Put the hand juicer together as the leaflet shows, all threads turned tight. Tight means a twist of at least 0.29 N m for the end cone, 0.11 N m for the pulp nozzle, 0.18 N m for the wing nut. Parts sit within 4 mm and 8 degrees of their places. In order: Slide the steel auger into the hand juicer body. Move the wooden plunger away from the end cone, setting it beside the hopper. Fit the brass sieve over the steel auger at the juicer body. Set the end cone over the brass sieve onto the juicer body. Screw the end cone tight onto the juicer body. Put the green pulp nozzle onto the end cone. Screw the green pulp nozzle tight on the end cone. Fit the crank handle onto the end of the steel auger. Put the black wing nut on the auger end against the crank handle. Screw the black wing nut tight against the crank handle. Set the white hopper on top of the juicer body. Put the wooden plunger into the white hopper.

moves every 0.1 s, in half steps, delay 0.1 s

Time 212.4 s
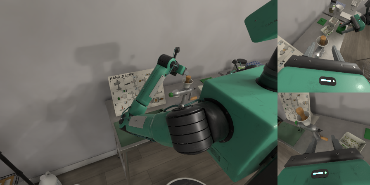C537 R630639466435557549560500580052e742576396 L568615455562557553565500424060e485647379

done
